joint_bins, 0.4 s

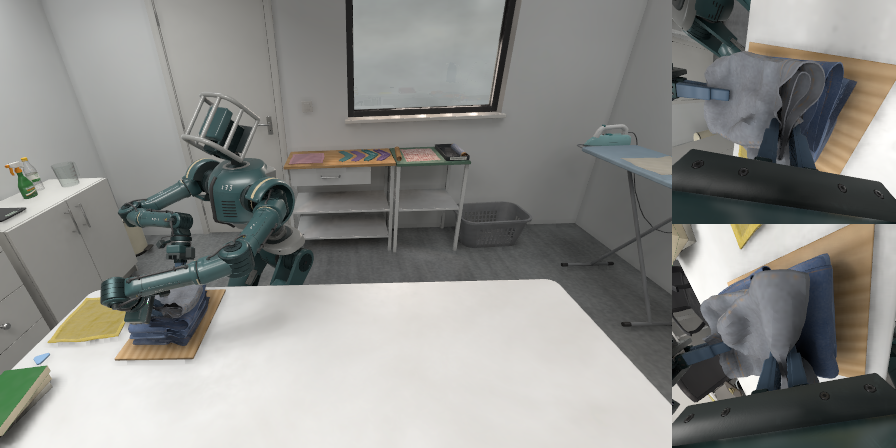R joints 75 18 -87 125 46 -81 -24, 370 67 114, 43 39 -82, -62 -53 -58, 9. L joints 85 34 -89 67 121 -98 -15, 485 163 117, -46 -37 -81, 61 54 -59, 15. Torso joints 294. Base. Camera 707 1107 803, -66 -59 -46, -65 76 -4

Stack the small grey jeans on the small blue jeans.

128 128 128 127 129 128 127 17 128 129 128 129 128 129 129 24 128 128 128 128
